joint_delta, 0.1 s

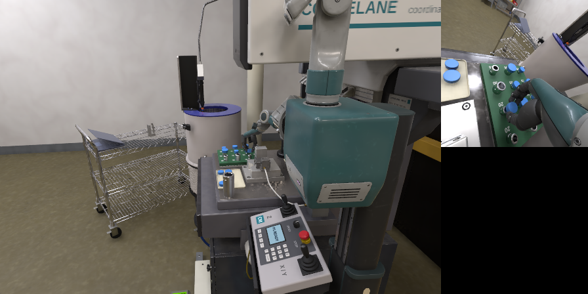R joints -47 40 78 78 67 -65 -21, 101 -749 87, 0 0 -100, 73 -68 -1, 19, tips 15 30 124, 24 63 125, 7 64 125, -10 43 56, -22 42 51. Torso joints 788. Base. Camera 293 559 610, -2 -93 -36, -100 3 -3

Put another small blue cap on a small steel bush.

R511494485492496515492485t502511497i499495499m500495498r500500500l500500500 B500500500
